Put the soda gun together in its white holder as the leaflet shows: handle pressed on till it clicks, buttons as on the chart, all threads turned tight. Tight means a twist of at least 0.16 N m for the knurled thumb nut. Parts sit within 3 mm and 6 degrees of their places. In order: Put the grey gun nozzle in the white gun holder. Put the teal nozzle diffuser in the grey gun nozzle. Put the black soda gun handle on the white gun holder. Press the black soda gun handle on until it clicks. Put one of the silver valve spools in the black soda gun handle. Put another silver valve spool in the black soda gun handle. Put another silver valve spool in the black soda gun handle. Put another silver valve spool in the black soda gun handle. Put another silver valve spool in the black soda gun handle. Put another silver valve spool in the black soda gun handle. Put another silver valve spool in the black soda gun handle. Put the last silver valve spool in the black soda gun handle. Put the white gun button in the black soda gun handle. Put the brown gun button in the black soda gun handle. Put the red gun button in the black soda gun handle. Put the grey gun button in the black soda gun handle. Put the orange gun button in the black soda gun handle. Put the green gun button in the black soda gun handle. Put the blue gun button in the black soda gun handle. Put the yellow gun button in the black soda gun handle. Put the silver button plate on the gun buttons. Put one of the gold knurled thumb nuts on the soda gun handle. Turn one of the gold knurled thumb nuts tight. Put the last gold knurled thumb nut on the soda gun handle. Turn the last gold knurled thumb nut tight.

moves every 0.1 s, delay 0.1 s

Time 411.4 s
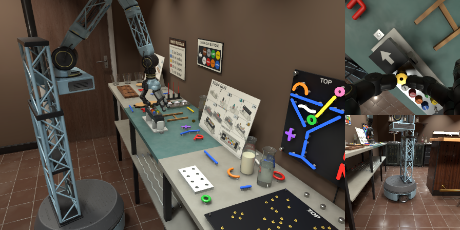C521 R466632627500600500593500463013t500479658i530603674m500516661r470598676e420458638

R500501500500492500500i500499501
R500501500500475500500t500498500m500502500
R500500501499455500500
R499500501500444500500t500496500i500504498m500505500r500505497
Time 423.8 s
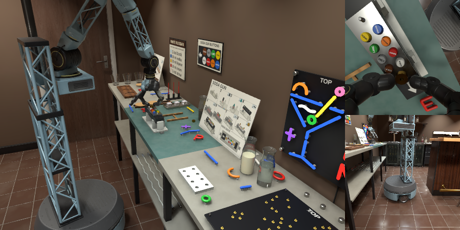C521 R465633627500600499401500516022t500476658i530624657m500521660r470625657e423461596

hold
Rt500502500m500498500
R500500500500502500500t500505500m500495500
R500500501500503500500
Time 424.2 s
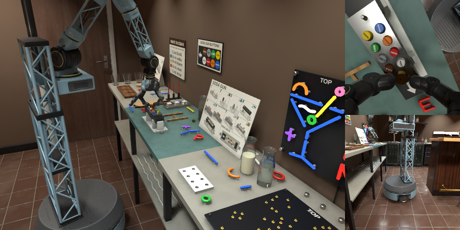C521 R465633627500600500401500517020t500477658i530624657m500521660r470625657e423461596

R500500501500504500500t500504500m500495500
R499500500500503500500t500499500m500495500
R499500500500506500500t500500499m500498499
R499500501500524500500t500503497i500496504m500494496r500496504
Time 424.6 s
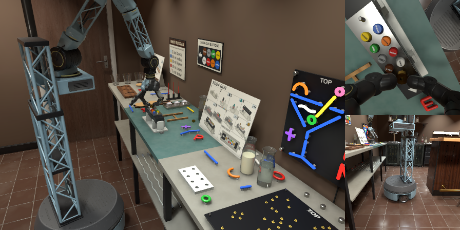C521 R465633628500600500402500522014t500478659i530624657m500516661r470625657e422460597

R500500501500544500500t500507496i500493506m500491494r500493506
R501500501500555500500t500507496i500493506m500490494r500493506
R501500501500557500500t500508496i500492506m500489494r500492506
R501500501500557500500i500492506r500492506
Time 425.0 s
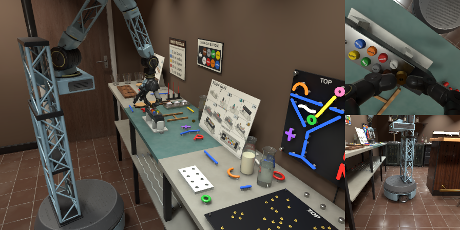C521 R465633628500600500434500575014t500479658i530618663m500516660r470618662e422458607

R501500501500557500500i500492506r500492506
R501500501500557500500i500492505r500492505
R501500500500557500500i500492505r500492505
R501500500500556500500i500492505r500492505
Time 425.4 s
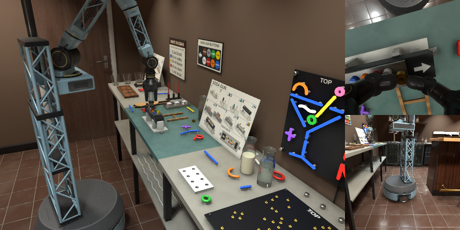C521 R466633628500600500510500599013t500479658i530608669m500516660r470608669e422457618

R501500500500556500500i500492505r500492505
R501500500500556500500
R501500499500557500500e500500526
R501500499500557500500
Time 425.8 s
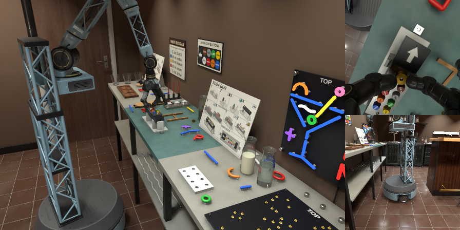C521 R466633628500600500580500560013t500479658i530600675m500516660r470600674e421457627

R500501499500556500500
R500501499500556500500
R500500499500553500500
R500500500500534500500
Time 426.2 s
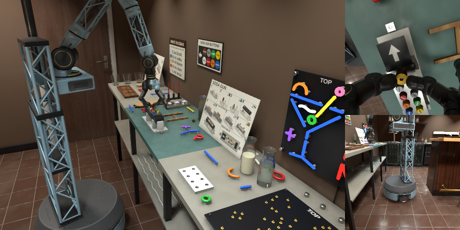C521 R466633627500600500598500483013t500479658i530599675m500516660r470599675e421458637

hold
R500500500500501500500
hold
Rt500506497m500491496
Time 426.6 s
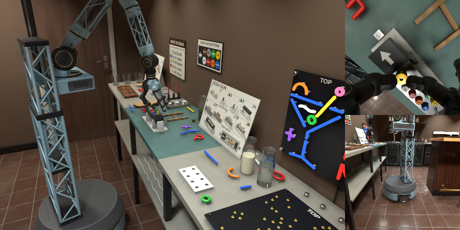C521 R466633627500600500593500463013t500479658i530599675m500516660r470599675e421458638

R500500500500498500500t500502499m500497499
R500500500500497500500t500499500m500501500
R500500500500497500500
R500500500500494500500t500498500m500502500
R500500500500476500500t500498500i500505497m500503500r500505497
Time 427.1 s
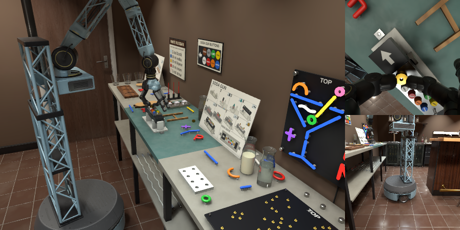C521 R466633628500600500594500467014t500479658i530599675m500516660r470599675e421458638

R500500500500455500500t500497500i500514491m500505500r500514491
R500500500500444500500t500498500i500515491r500519487
R500500501500443500500t500499500i500515490r500517487
R499500501500443500500i500513490r500512491
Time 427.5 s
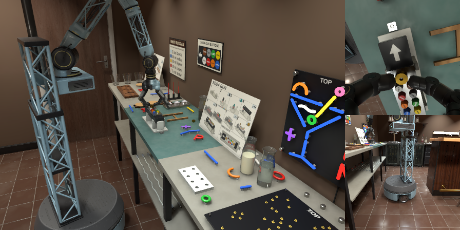C521 R466633628500600500596500529021t500476658i530613667m500521660r470614665e422457629

R499500501500443500500i500508493r500507494
R499500500500443500500i500505495r500504497
R499500500500443500500i500505496r500502498
R499500500500443500500i500503497
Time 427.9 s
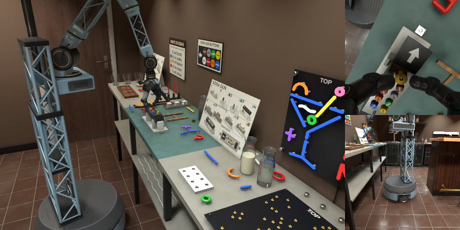C521 R466633628500600499543501590022t500476658i530619662m500522660r470624658e422457620

R499500500500444500500
R499500500501444500500i500505496
R499500499501443500500i500503497
R499499498500443500500e499503475
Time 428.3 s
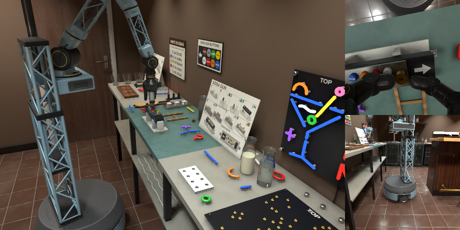C521 R466633628500600500463500593022t500476658i530620661m500522660r470625657e423458608

R499499499500443500500i500505496
R499500500500444500500i500505496
R500501499500447500500
R500500499500466499500i500503497
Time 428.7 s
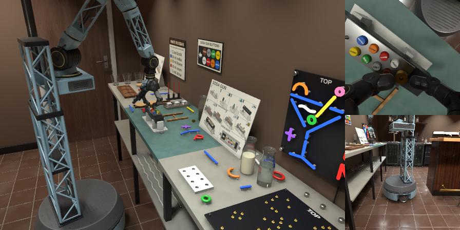C521 R465633628500600499407500536022t500476658i530622659m500522660r470625657e423460598

hold
R499500501501499500500
Ri500501499
hold
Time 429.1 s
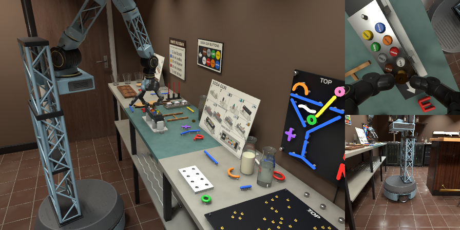C521 R465633628500600500401500516022t500476658i530624657m500522660r470625657e423461596

R500500500t500502500m500498500
R500499501500501500500t500505500m500495500
R500500500500502500500
R500500500500503500500t500504500m500495500
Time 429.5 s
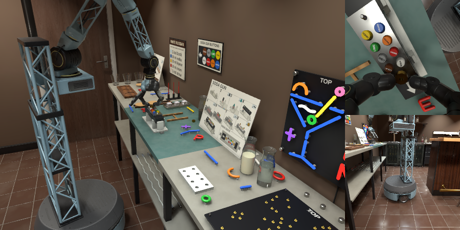C521 R465633628500600500401500517017t500478658i530624657m500519660r470625657e423461596

R499500500500503500500t500499500m500495500
R499500500500503500500t500500499m500498499
R500500500500507500500t500503498i500496504m500494497r500496504
R501500501500525500500t500507496i500493506m500491494r500493506
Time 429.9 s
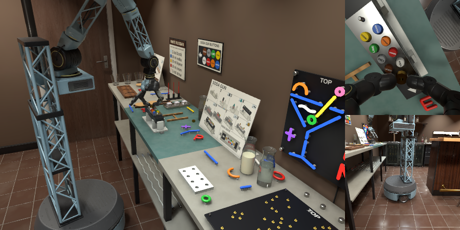C521 R465633628500600500402500522015t500478658i530624657m500516660r470625657e423461597

R501500501500544500500i500493506m500490494r500493506
R501500502500554500500t500508496i500492506m500489494r500492506
R501500501500557501500i500492506r500492506
R501500501500557501500i500492506r500492506
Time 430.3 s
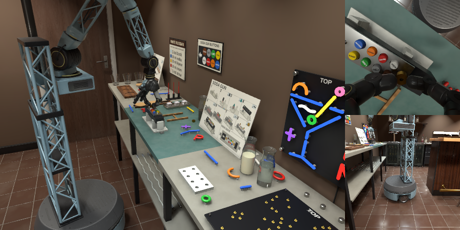C521 R465633628500600500433500575013t500479658i530616664m500516660r470616664e422458607

R501500501500557500500i500492505m500488494r500492505
R501500501500557500500i500492505r500492505
R502500500500557500500i500493504r500492505
R502500500500556501500i500492504r500492505
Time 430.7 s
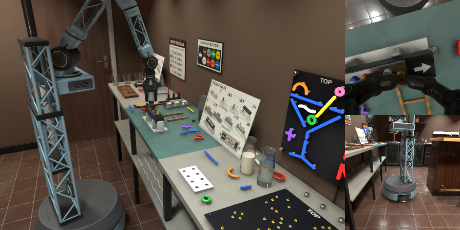C521 R466633628500600500521500598013t500479658i530605671m500516660r470605671e422457617

R502500500500556500500
R501501500500556500500i500494503
R501501499500557500500i500494503r500499500
R501501499500557501500
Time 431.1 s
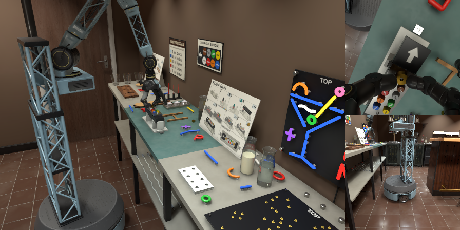C521 R466633628500600500580500560013t500479658i530599675m500516660r470600675e421457627

R501501499500556501500
R500501499500556500500r500497501
R500501499500553500500
R500501499500534500500r500496502
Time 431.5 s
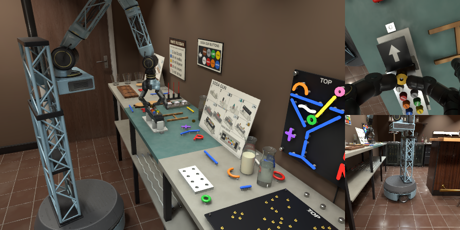C521 R466633628500600500599500483013t500479658i530595676m500516660r470598675e421458636

R500501499500513500500
hold
hold
R500500500500500500500
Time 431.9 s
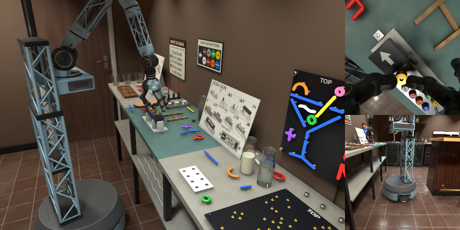C521 R466633627500600501593500462013t500479658i530595676m500516660r470595676e421458638

hold
hold
hold
R500500500500497500500t500504498m500493496
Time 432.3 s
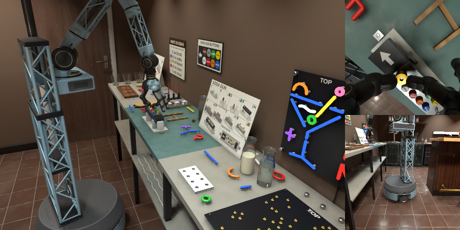C521 R466633628500600501592500462013t500479658i530595676m500516660r470595677e421458638

R500501500500496500500t500501500m500499500
R500501500500496500500t500499500m500501500
R500501500500493500500
R500500500500475500500t500498500m500502500
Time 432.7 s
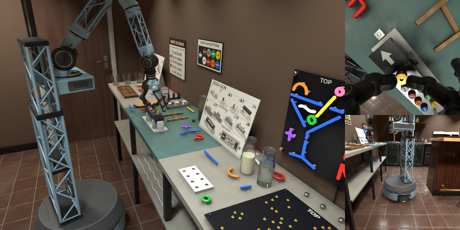C521 R466633627500600500595500468014t500479658i530595676m500516660r470595677e421458637

R500500500500455500500t500498500m500502500
R500500500500445500500t500496500m500504500
R500500501500443500500t500498500i500511494m500504500r500511494
R499500501500443500500i500517491r500517491
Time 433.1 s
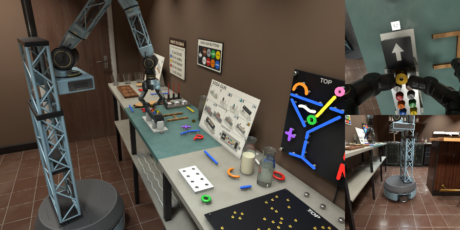C521 R466633628500600500592500538021t500476658i530596676m500520660r470597676e422457628

R499499500500443499500i500519489r500517490
R499500500500443499500i500516489r500516489
R499500500500443500500i500512491r500512491
R499500500500443500500t500501500i500510492r500511491
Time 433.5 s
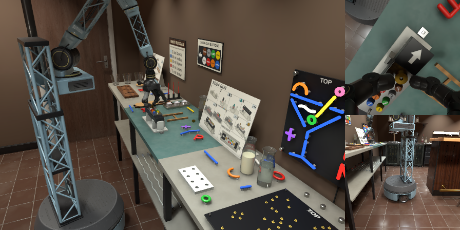C521 R466633628500600500534500594023t500476658i530618663m500522660r470618663e422457619

R499500500500443500500
R499500500500444500500i500503497
R499500500500444500500r500504497
R500500499500443500500
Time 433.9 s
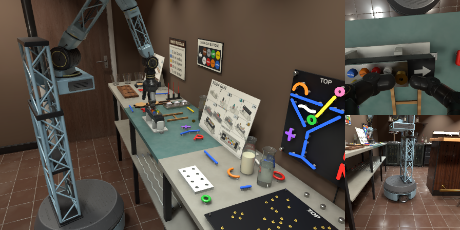C521 R466633628500600500454500589022t500476658i530623659m500522660r470622659e423458608

R499500499500443500500i500503497r500503497
R499500499500443499500r500501499
R499500499500447500500
R500499499500467500500
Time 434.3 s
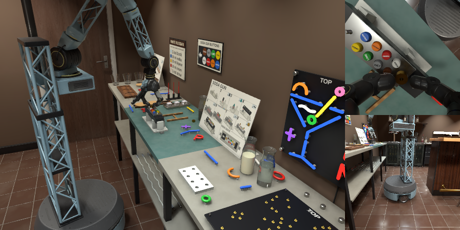C521 R465633628500600499404500527022t500476658i530622660m500522660r470625657e423461596

R500500500500488500500i500504496
hold
hold
hold
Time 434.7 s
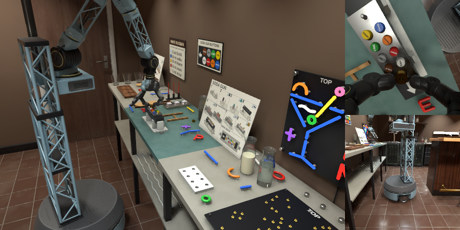C521 R465633628500600499401500516022t500476658i530622660m500522660r470625657e423461595

hold
R500500500500501500500t500503500i500503497m500496500
R500500500500502500500t500505500m500495500
R500500500500503500500m500495500
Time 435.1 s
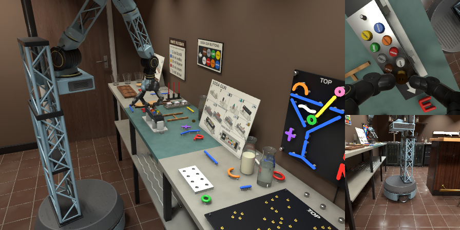C521 R465633628500600500402500518017t500478658i530621660m500519660r470625657e423461595

R500500500500503500500t500499500m500495500
R499500500500503500500m500498500
R499500500500506500500t500502498i500503497m500496497r500498502
R500500500500524500500t500505497i500499501m500492495r500493506
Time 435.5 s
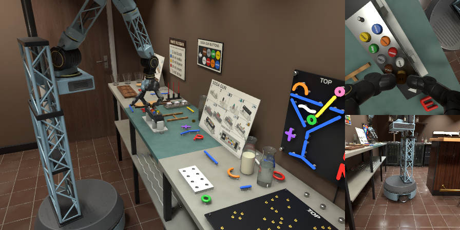C521 R465633628500600500403500524014t500478658i530621661m500516660r470625657e423461596

R501500501500544500500t500507497i500495504m500489494r500493506
R501500502500555500500i500493506r500492506
R501500502500557500500t500508497i500492506r500492506
R501500501500557500500i500493505m500488494r500492506
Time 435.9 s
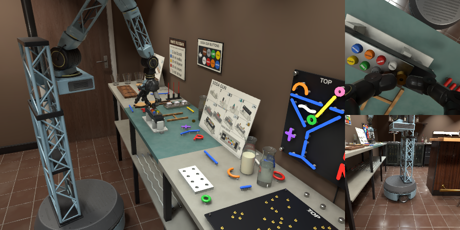C521 R465633628500600500442500581013t500479658i530614666m500516660r470615664e423459606

R501500501500557500500i500495503r500492505
R501500501500557500500r500492505
R502500500501557500500i500501499r500492505
R502500500501556500500r500492505
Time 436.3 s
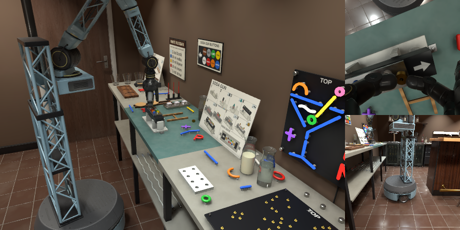C521 R466633628500600500521500598013t500479658i530603673m500516660r470606671e422457616

R502501500500556500500r500492504
R501501499500557501500
R501501499500557501500
R501501499500556500500r500496502e500501527
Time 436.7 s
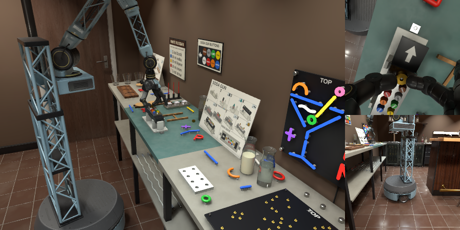C521 R466633628500600500586500551013t500479658i530603673m500516660r470598675e422457625

R501501499500556500500
R500501499500557500500
R500501499500553500500
R500501499500533500500
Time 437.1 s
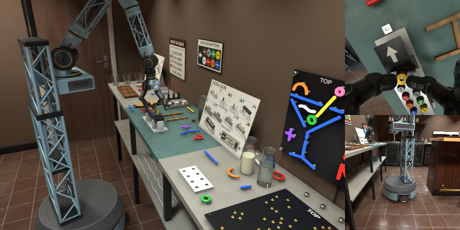C521 R466633628500600500597500474013t500479658i530603673m500516660r470595676e421458636

R500501499500512500500
hold
hold
R500500500500500500500
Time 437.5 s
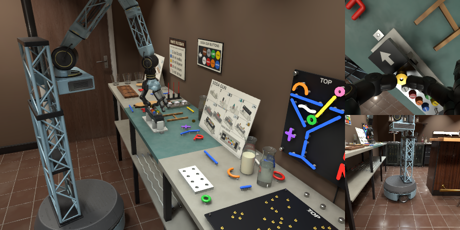C521 R466633627500600500593500463013t500479658i530603673m500516660r470595677e421458637

hold
hold
hold
R500500500500498500500t500504498i500503498m500493497
R500501500500497500500t500501500i500501500m500499500
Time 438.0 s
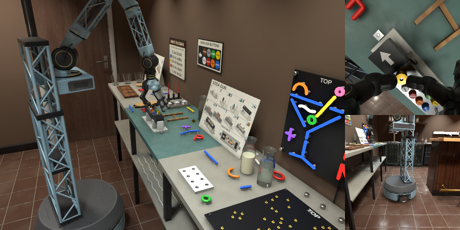C521 R466633627500600500593500462013t500479658i530603673m500516660r470595677e421458637

R500501500500496500500t500499500m500501500
R500501500500493500500
R500500500500475500500t500498500m500502500
R500499500500455500500t500498500i500498501m500502500
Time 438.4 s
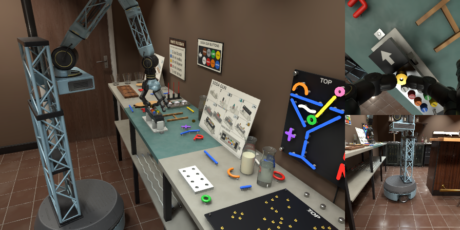C521 R466633628500600500596500471015t500479658i530603673m500517660r470595677e421458635

R499499500500444500500t500496500i500501499m500505500r500504498
R499500501500443500500t500498500i500509494r500512493
R499500501500443500500i500515490r500517491
R500499500500443499500i500514490r500516490
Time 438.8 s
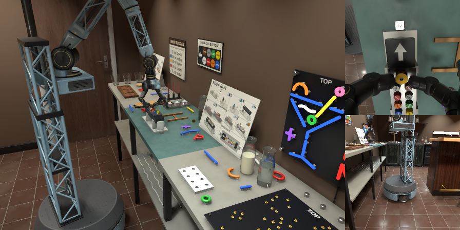C521 R466633628500600500588500548022t500476658i530607670m500521660r470601673e422457626

R499499500500443499500i500511491r500516489
R499500500500443500500r500513490
R499500500500443500500t500501500i500509492r500510492
R499500500500444500500
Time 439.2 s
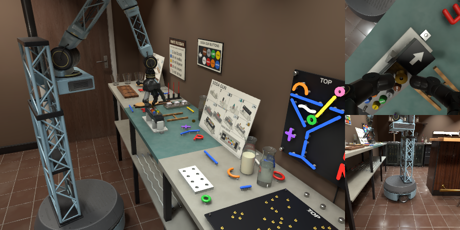C521 R466633628500600500524500597023t500476658i530616664m500522661r470621660e422457616

R499500500500444500500r500503498
R499500500500443500500i500505496
R500500499500443500500i500505496
R499500499500443500500
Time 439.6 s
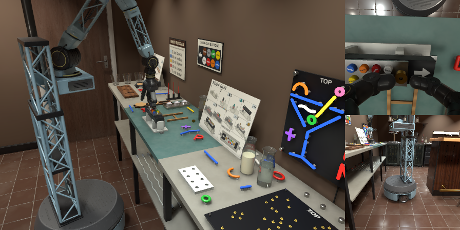C521 R466633628500600500444500583022t500476658i530622659m500522661r470624657e423459605

R499501499500444500500i500501499
R499501499500448500500i500501499r500502498
R500501499500466499500
R500500500
